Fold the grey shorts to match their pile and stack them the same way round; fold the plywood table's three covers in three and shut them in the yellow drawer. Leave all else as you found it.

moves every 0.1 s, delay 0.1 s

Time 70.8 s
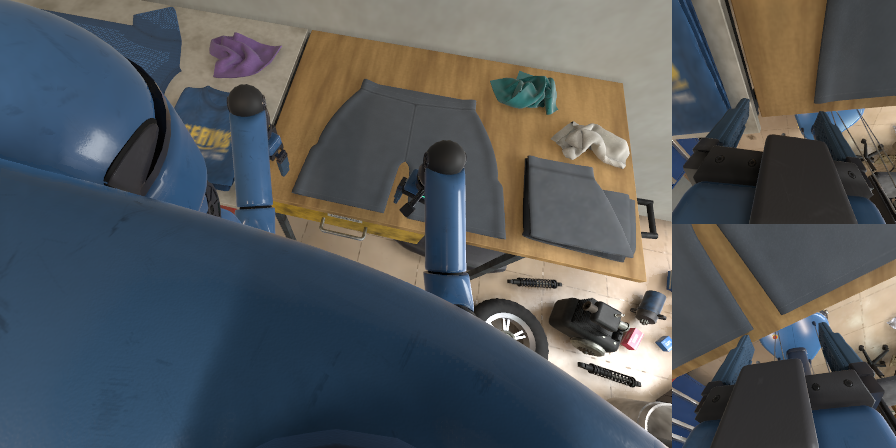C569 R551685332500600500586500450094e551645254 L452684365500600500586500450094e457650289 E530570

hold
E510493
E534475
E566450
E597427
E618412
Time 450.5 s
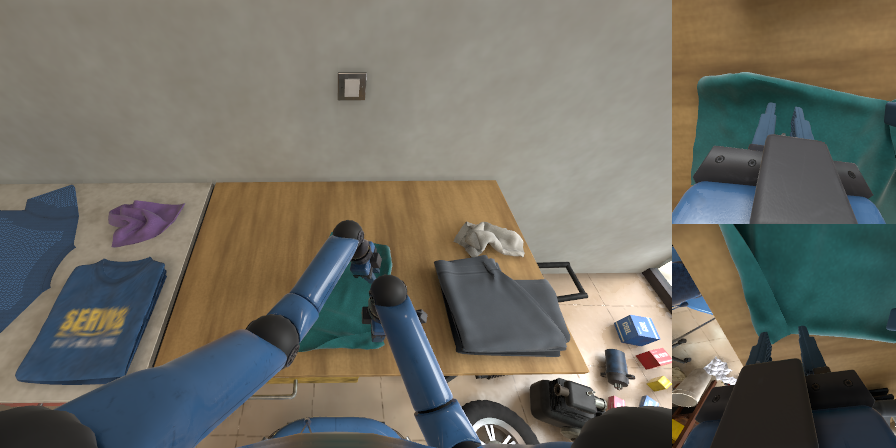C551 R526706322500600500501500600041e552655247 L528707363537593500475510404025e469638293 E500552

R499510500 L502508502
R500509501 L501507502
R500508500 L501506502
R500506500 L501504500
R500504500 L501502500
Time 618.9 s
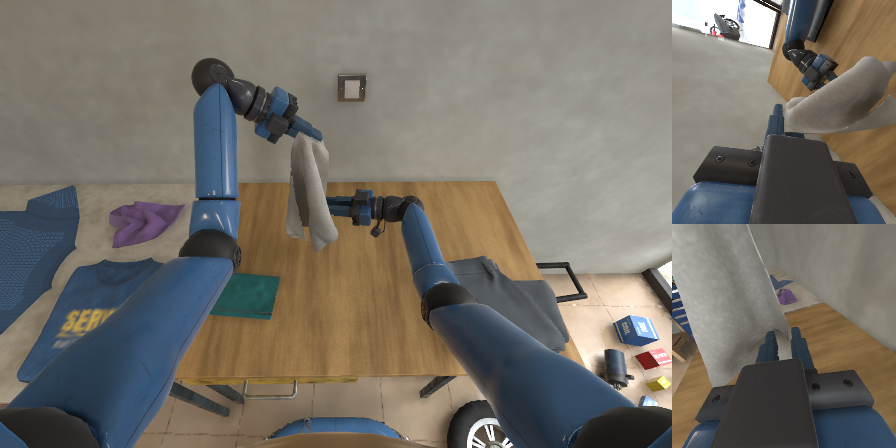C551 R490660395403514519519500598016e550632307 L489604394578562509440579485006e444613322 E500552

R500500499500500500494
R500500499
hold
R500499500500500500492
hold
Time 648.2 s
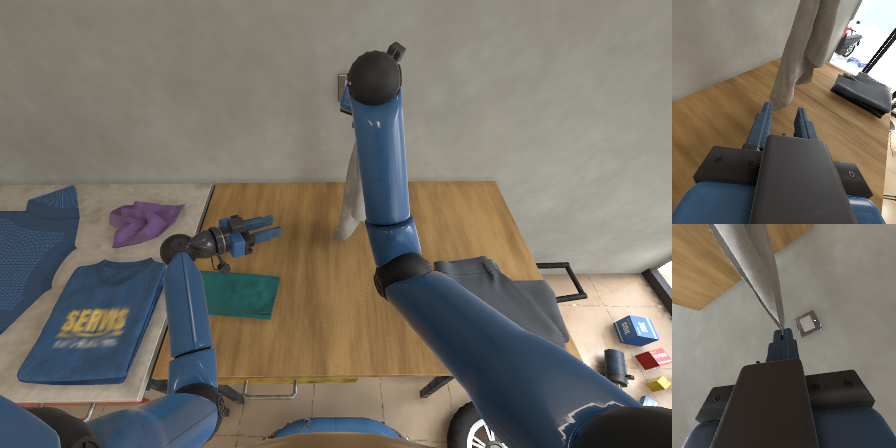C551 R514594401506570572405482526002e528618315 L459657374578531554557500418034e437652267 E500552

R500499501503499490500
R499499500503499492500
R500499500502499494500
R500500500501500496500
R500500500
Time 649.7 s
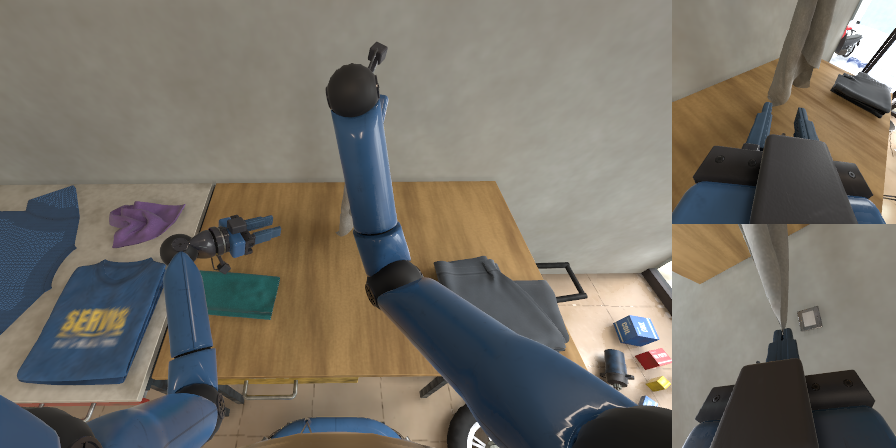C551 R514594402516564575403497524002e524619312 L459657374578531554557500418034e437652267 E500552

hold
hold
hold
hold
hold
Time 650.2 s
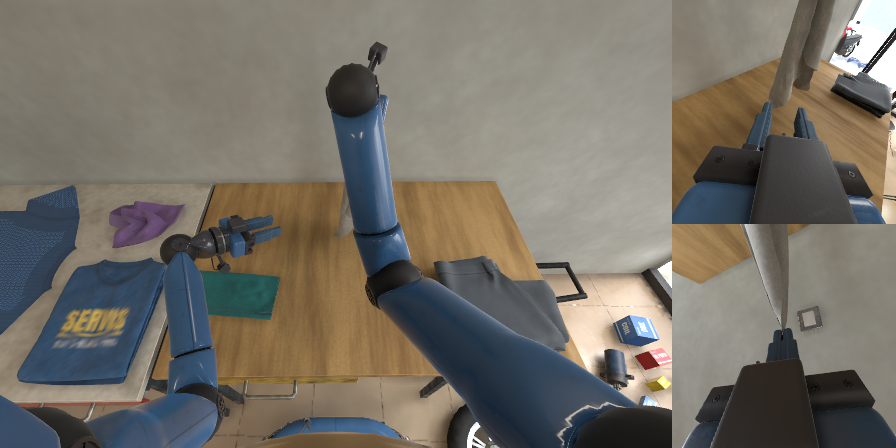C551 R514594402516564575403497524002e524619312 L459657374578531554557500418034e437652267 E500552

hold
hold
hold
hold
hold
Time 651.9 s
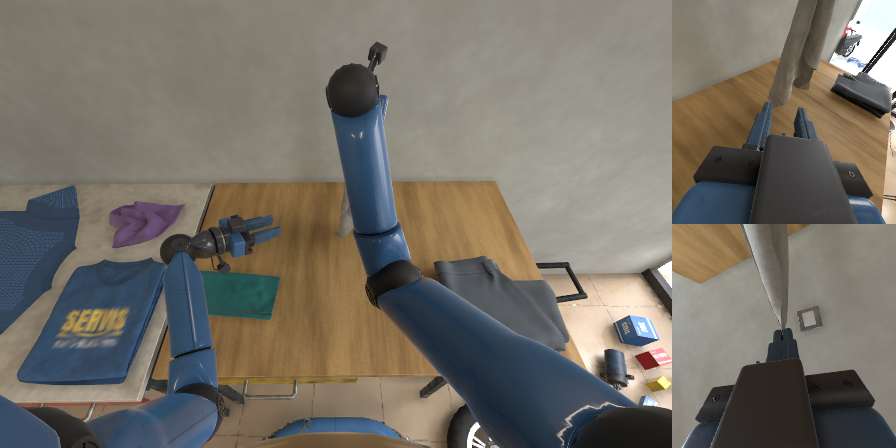C551 R514594402516564575403497524002e524619312 L459657374578531554557500418034e437652267 E500552

hold
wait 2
R500502501
R500505503
R500508506
R501512508
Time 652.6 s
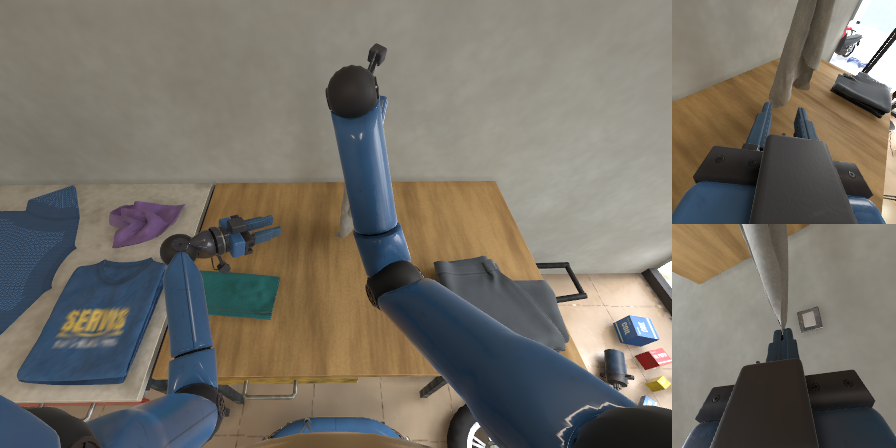C551 R514596403516564575403497524002e524620312 L459657374578531554557500418034e437652268 E500552

R501515510500499500500
R500518511
R500519512
R500521512
R500521510
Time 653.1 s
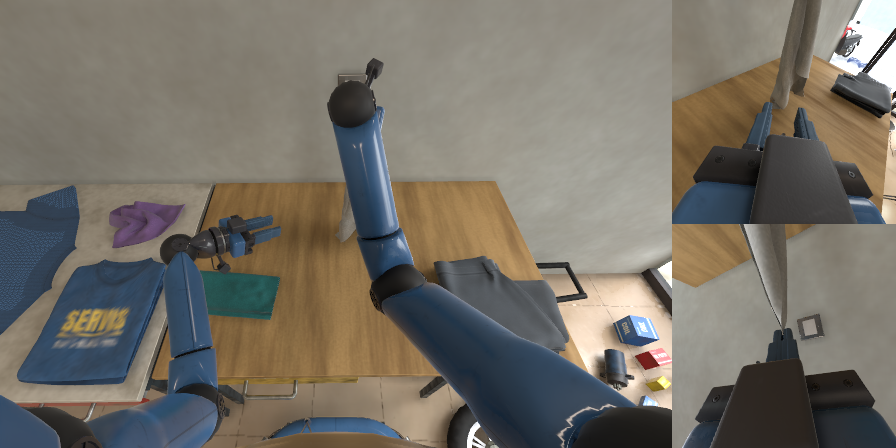C551 R514604408516564575403497523002e526622311 L459657374578531554557500418034e437652267 E500552

R500521508
R500520506
R500519504
R500518500 L501500499
R500518495 L502502498499499500500
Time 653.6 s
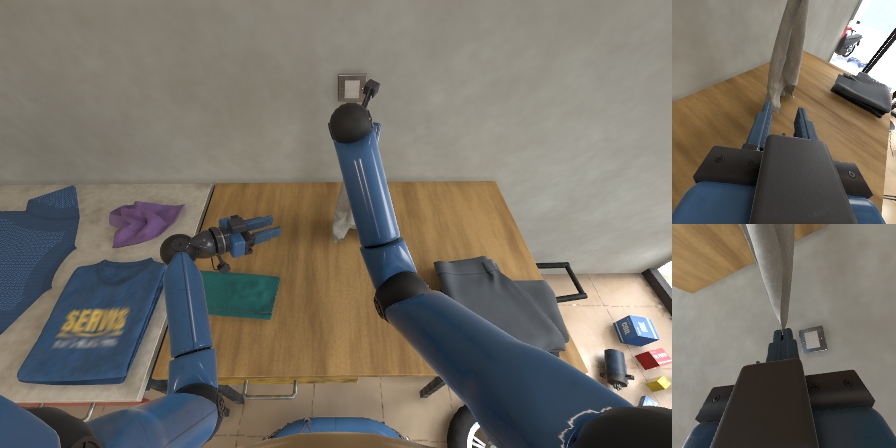C551 R514617413516564575403497523002e528627308 L459657374578531554557500418034e437652267 E500552

R500519491 L502503496
R500519488 L503504494499500501500
R500520484 L504507492
R500520482 L505508491499500501500
R500518482 L505509489499499502500
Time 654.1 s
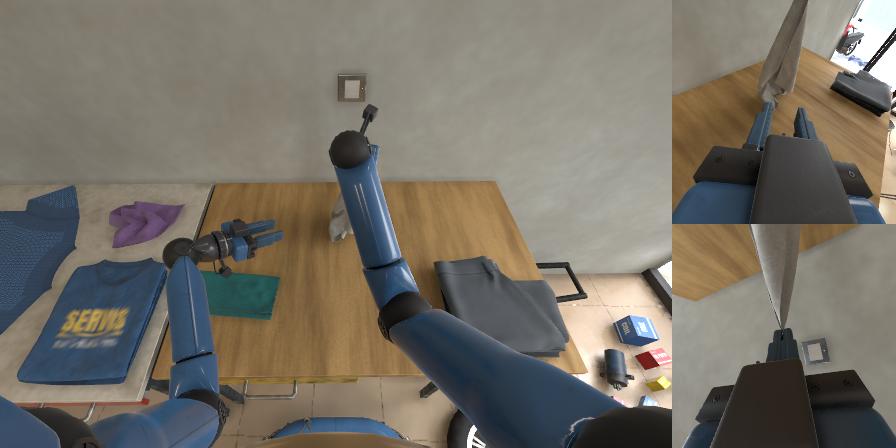C551 R514628406516564575403497523002e531635299 L461660371577533554558499418034e439653263 E500552

R500515481 L506510488499499502500
R500512481 L507512487498500502500
R500509482 L508512487498500503500
R500505482499501501500 L508513486498499503500
R499503481499501503500 L508514485498499502500
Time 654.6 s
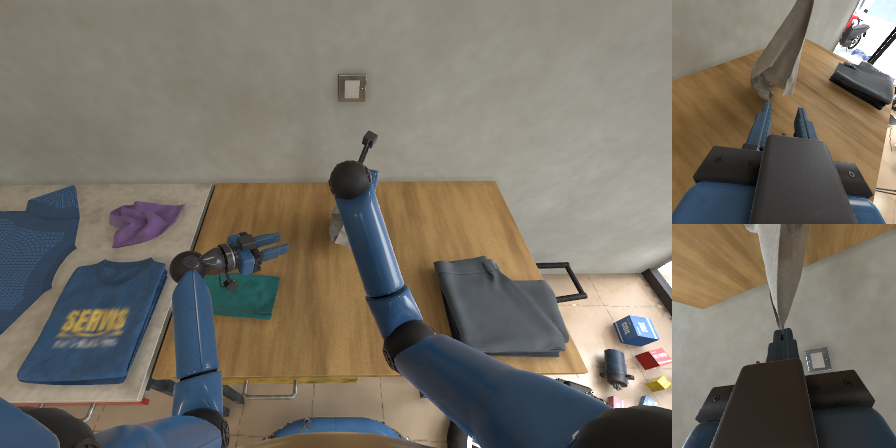C551 R514635397516564575403497523002e532640291 L464665365575537554558499419034e441654257 E500552

R499502479499501506500 L508514485498500502500
R499502478498501508500 L508514484498500503500
R499502476497502511500 L509514484498499503500
R499502475497502513500 L509514485498499503500
R498501475497502514500 L508514485
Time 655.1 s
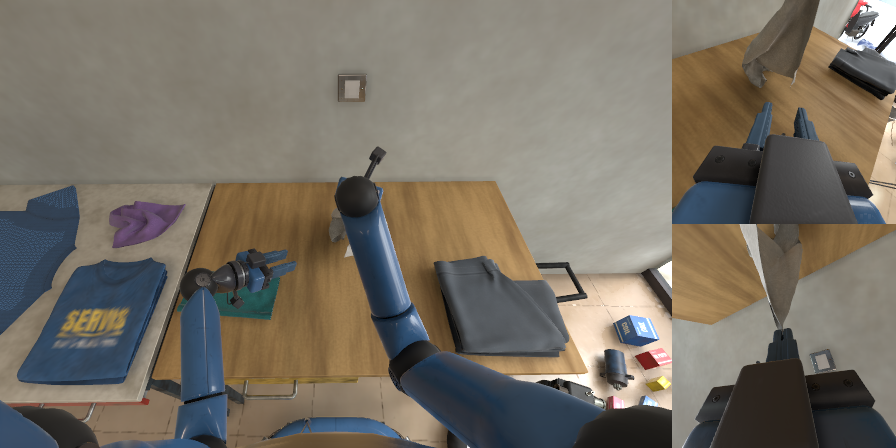C551 R513637385509568573405485526002e535645284 L469673357573543554560499420034e444655248 E500552

R498501475496503515500 L508514485499499502500
R498501475496503516500 L508513485498499503500
R498501476496503516500 L507513486498500503500
R499501477497503516500 L506512487498500502500
R499501478497502516500 L506511488498499502500
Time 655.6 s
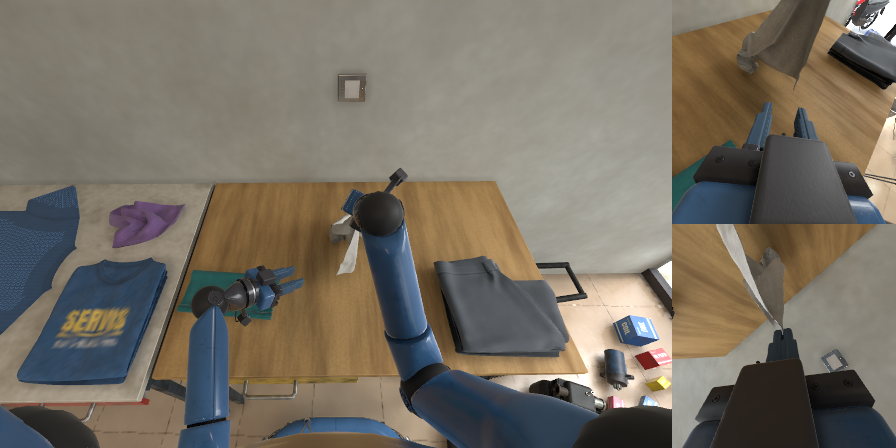C551 R512637371492573568414460532002e540649277 L473681349570548553561500420034e446655239 E500552

R498501480497502515500 L506510490
R498501482497502514500 L506508491499500501500
R499500486497502512500 L504507492499500502500
R499500488498502509500 L503506494
R499500492499501506500 L502504496
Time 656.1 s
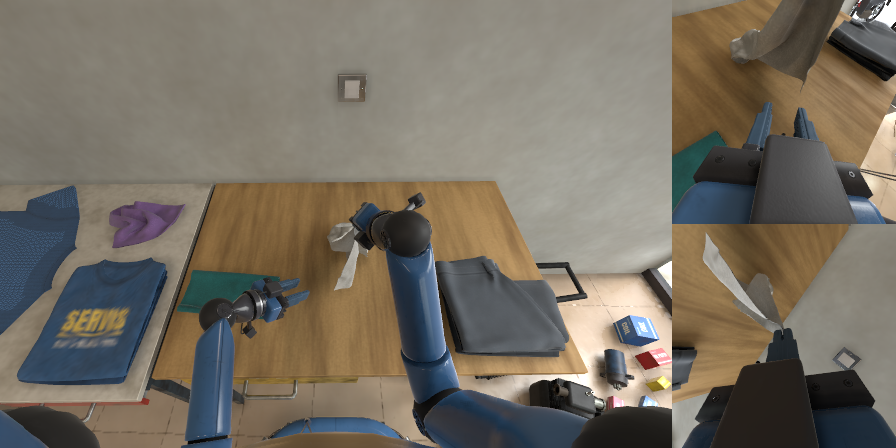C551 R512638361475572565430440539002e545652269 L476686343568552552561500421034e446654233 E500552

R500501495499501504500 L501502497499500500500
R500500498499500503500 L501501498
hold
hold
hold
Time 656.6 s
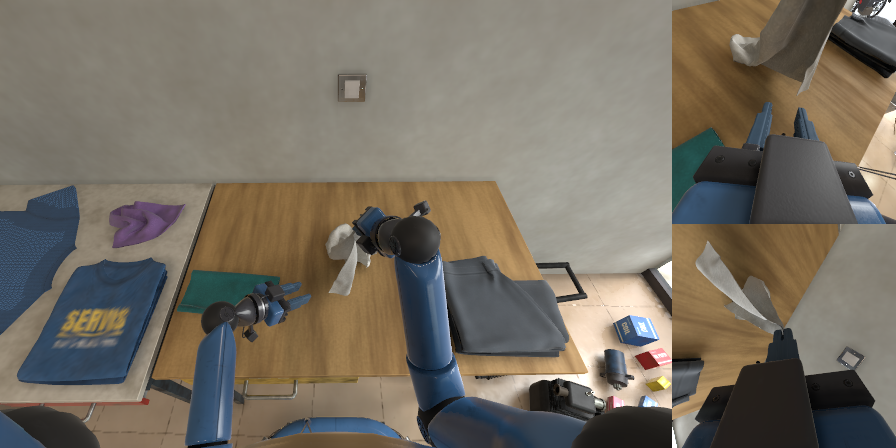C551 R511638358470571564435436540002e546653266 L477688342567553552561499421034e446654232 E500552

hold
hold
hold
hold
hold
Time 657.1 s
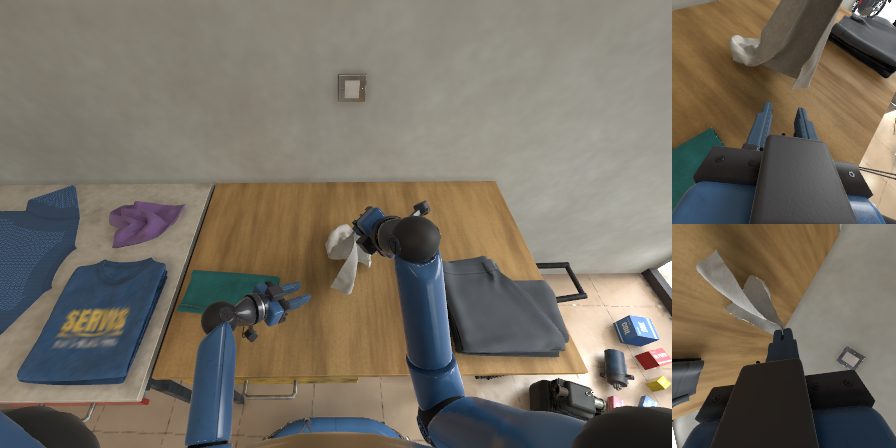C551 R511638358470571564435436540002e546653266 L477688342567553552561499421034e446654232 E500552

hold
hold
hold
hold
hold
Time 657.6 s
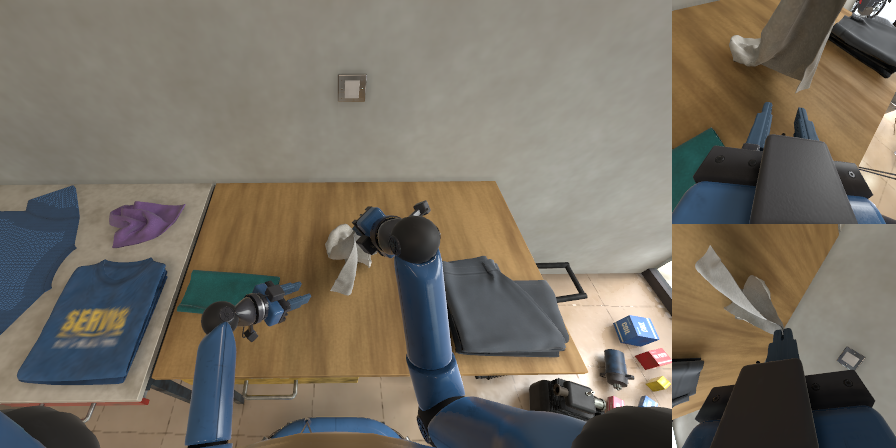C551 R511638358470571564435436540002e546653266 L477688342567553552561499421034e446654232 E500552

hold
hold
L501500501500501500500
L502500502500502500500
L503500502500504500500
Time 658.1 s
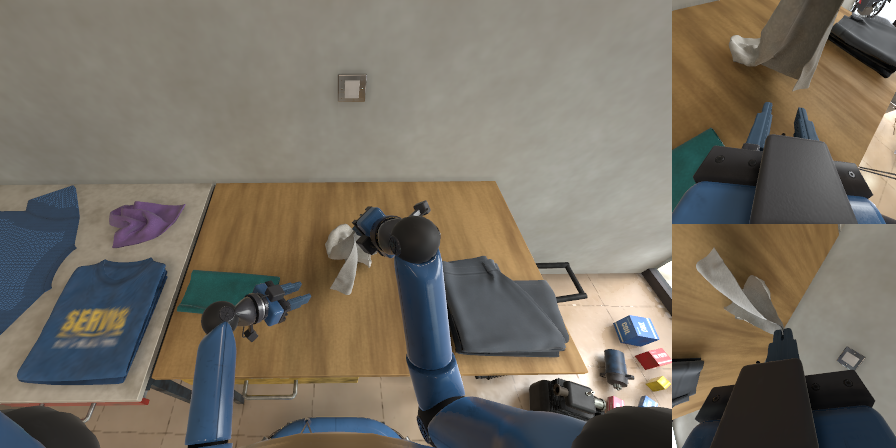C551 R511638358470571564435436540002e546653266 L477688342568553551561499420034e446654233 E500552

L504501503501507499500
L505501504501509498500
L506501505500510498500
L507501506500511499500
L508502506501513499500
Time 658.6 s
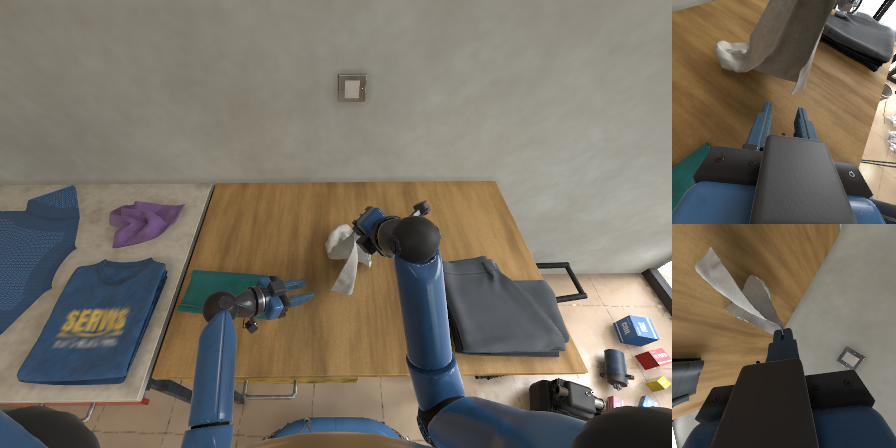C551 R511638358470571564435436540002e546653266 L480688344575551542550499413034e445655240 E500552

L509502506501514498500
L509502506500513498500
L509502506500513498500
L509502507501514498500
L509501507501514498500
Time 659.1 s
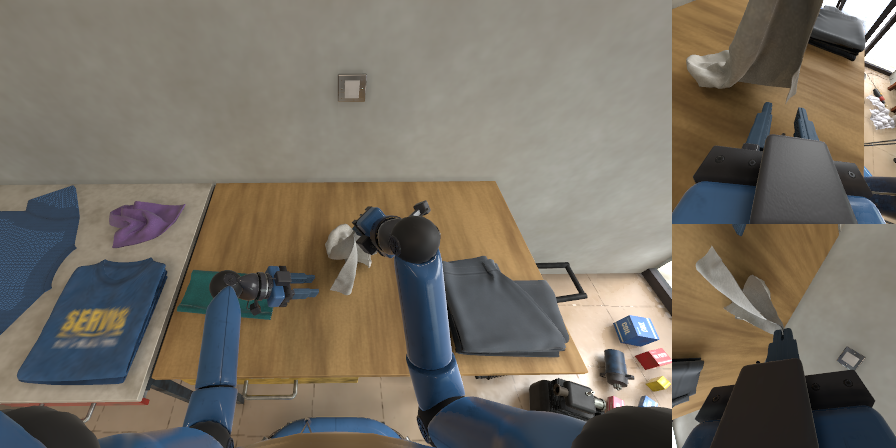C551 R511638358470571564435436540002e546653266 L484690347585547522526498403034e443655255 E500552

L508501506500513499500
L507501505500512499500
L507501505501510499500
L506501504501509499500
L505501503500507499500
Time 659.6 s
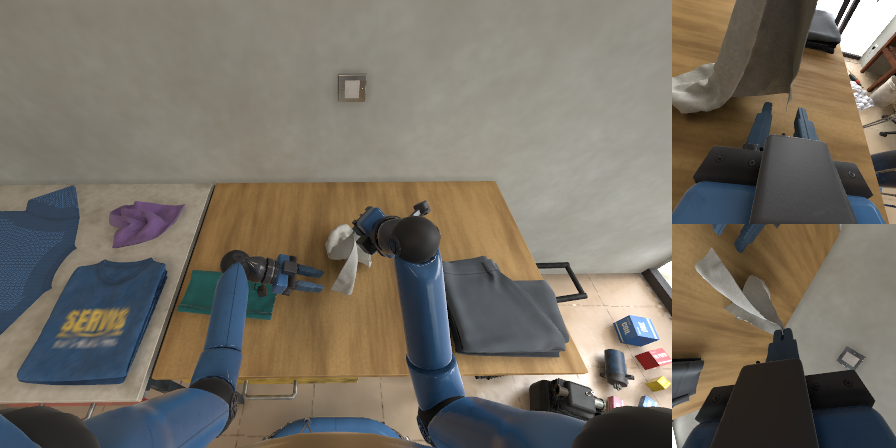C551 R511638358470571564435436540002e546653266 L489691351590544500500499400034e443651273 E500552

L503501502500505499500
L502501501500503500500
L501500501
hold
hold
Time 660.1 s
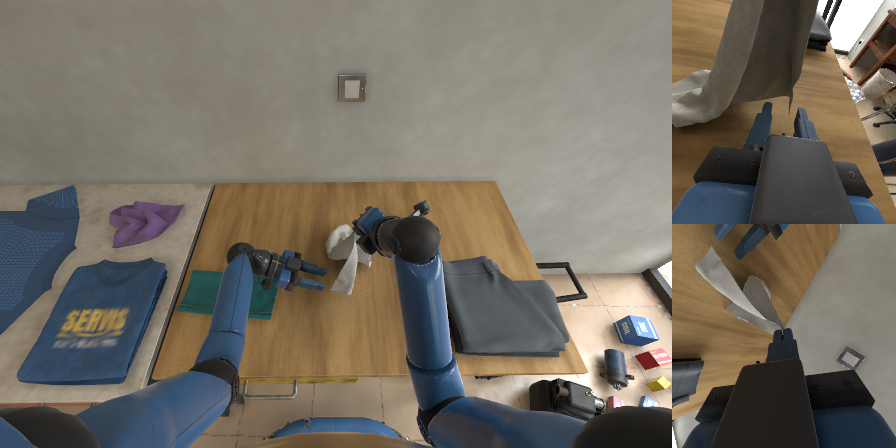C551 R511638358470571564435436540002e546653266 L491691352590544494493499400034e443649277 E500552

hold
L502501499
L505502499500500500497
L508504498
L511506497
L514507496
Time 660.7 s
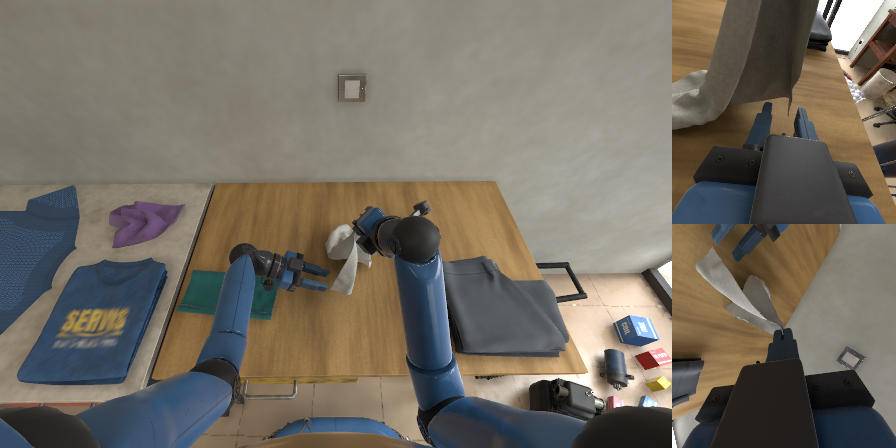C551 R511638358470571564435436540002e546653266 L493693351590544494493499400034e444650277 E500552

L515508496
L514507497
L512506498500500500497
L509505498
L506503499
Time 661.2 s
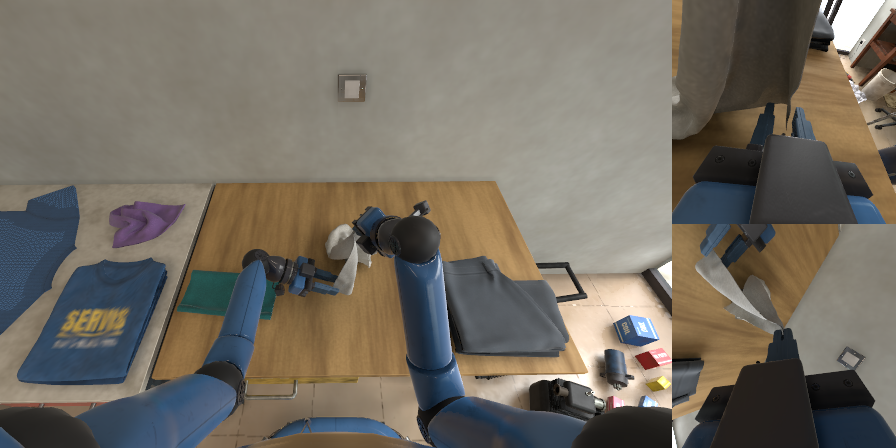C551 R511638358470571564435436540002e546653266 L500696350590544494493499400028e445650276 E500552

L503501499
hold
hold
L499499500501500500493
hold
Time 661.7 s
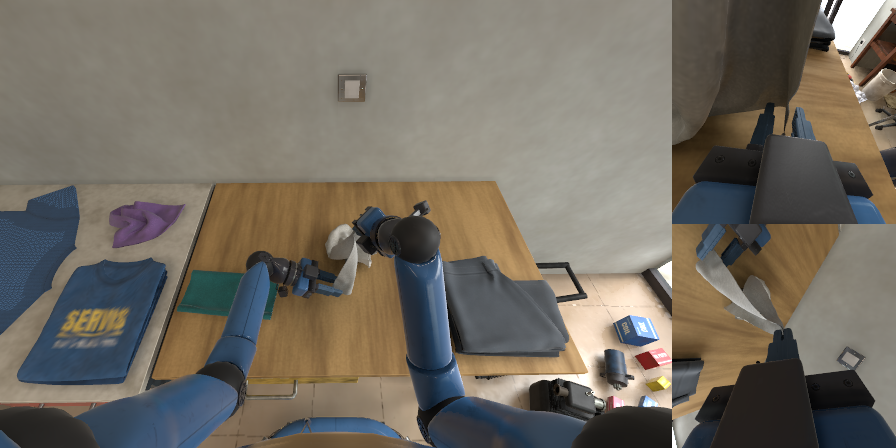C551 R511638358470571564435436540002e546653266 L502697349590544494493499400028e446650276 E500552

L500500500
hold
hold
L500500500500500500493
hold
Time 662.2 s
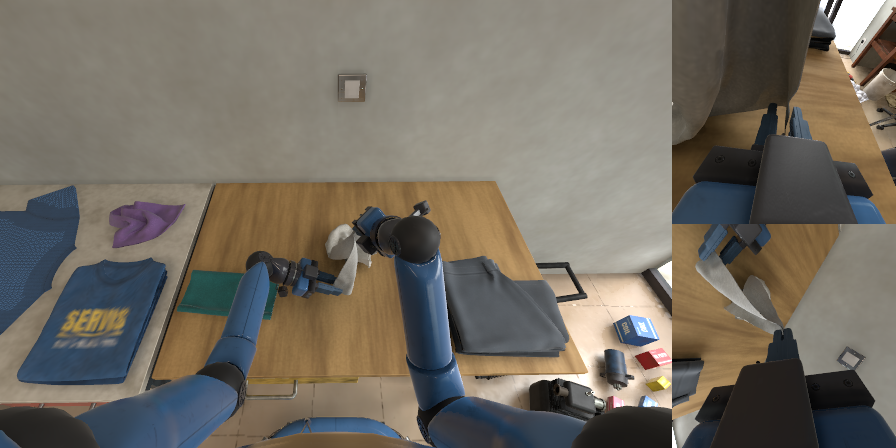C551 R511638358470571564435436540002e546653266 L502697349590544494493500400014e446650276 E500552

hold
L500499500500500500494
hold
hold
L500500500500500500495
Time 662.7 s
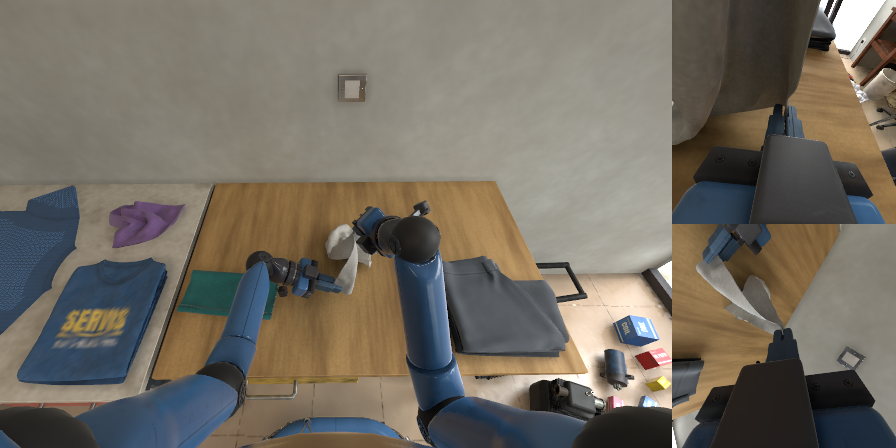C551 R511638358470571564435436540002e546653266 L502697349590544494493500400007e446650276 E500552

hold
hold
hold
hold
hold
